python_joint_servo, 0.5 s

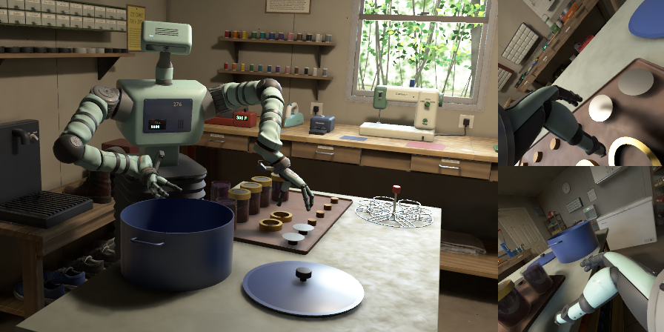R joints 65 44 -104 135 18 -127 -128, 406 -73 81, 66 67 -35, 72 -70 0, 81, tips 13 -9 103, 20 88 104, 5 89 105. L joints 108 36 -127 65 -111 69 -94, 659 241 88, -2 1 -100, -64 -77 1, 80, tips 12 7 104, 20 -86 105, 5 -86 105. Torso joints 239. Base. Camera 2020 -572 571, -88 42 -23, 42 91 5
right.servo_j([1.141, 0.776, -1.822, 2.354, 0.320, -2.224, -2.233])
right.gripper.move(0.081)
right.move_thumb(0.013, -0.009, 0.103)
right.move_index(0.020, 0.088, 0.104)
right.move_middle(0.005, 0.089, 0.105)
left.servo_j([1.891, 0.631, -2.218, 1.131, -1.937, 1.209, -1.636])
left.gripper.move(0.080)
left.move_thumb(0.012, 0.007, 0.104)
left.move_index(0.020, -0.086, 0.105)
left.move_middle(0.005, -0.086, 0.105)
torso.move(0.239)
base.move(0.000, 0.000, 0.000)

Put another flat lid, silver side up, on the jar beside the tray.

right.servo_j([1.139, 0.437, -1.894, 2.157, 0.279, -2.203, -2.270])
left.servo_j([1.728, 0.552, -2.168, 0.836, -1.895, 1.089, -1.793])
left.gripper.move(0.081)
left.move_index(0.020, -0.087, 0.105)
left.move_middle(0.005, -0.085, 0.105)
